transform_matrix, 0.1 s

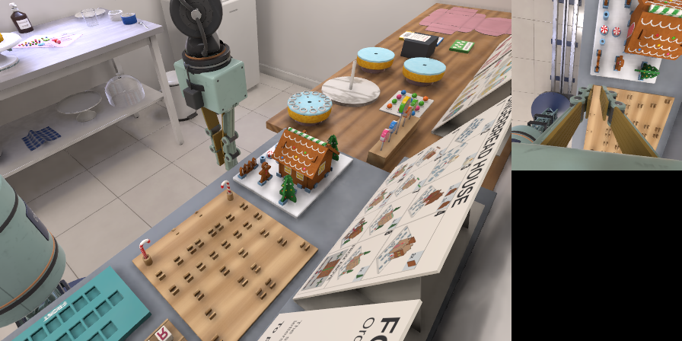R 536 -418 1016, 3 -1 -100, 1 -100 1, 18. Base. Camera 178 -880 1494, 52 53 -67, 67 -74 -6
matrix: 1.000 0.012 0.026 0.536 0.012 -1.000 -0.006 -0.418 0.026 0.006 -1.000 1.016; gripper: 0.018
base: 0.000 0.000 0.000

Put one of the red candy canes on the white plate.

matrix: 1.000 0.008 0.012 0.477 0.008 -1.000 -0.002 -0.423 0.012 0.003 -1.000 1.026
